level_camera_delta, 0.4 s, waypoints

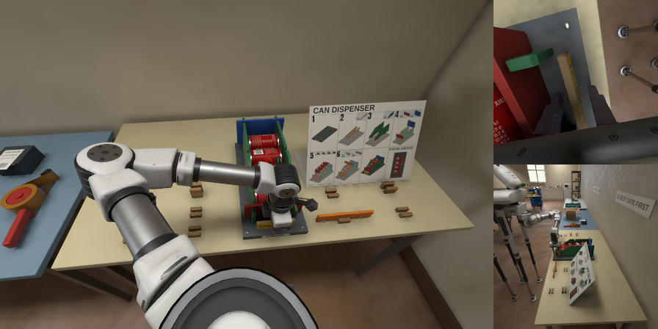R 90 608 295, 0 100 0, 10 0 -100, 38. Base. Head -5 48. Camera 650, 0 74 67, 100 0 0

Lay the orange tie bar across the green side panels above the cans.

R500434504501500500500 E500500
